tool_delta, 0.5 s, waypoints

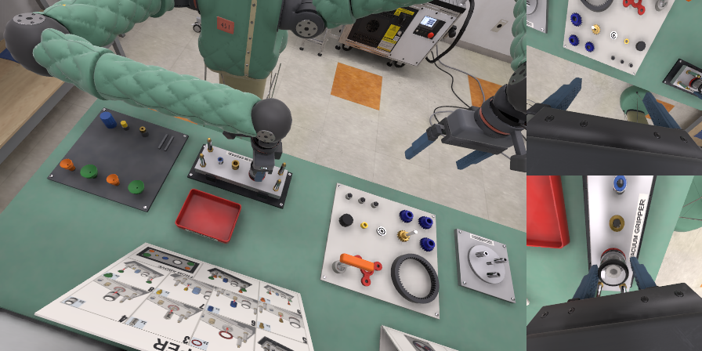R 68 604 320, 0 100 0, -2 0 100, 55. L 433 406 266, 0 100 0, -99 0 14, 110. Base. Camera 678, 12 89 44, 99 -13 0

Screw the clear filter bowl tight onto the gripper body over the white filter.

R500500499500500376500 L500500500500500500500 B500500500
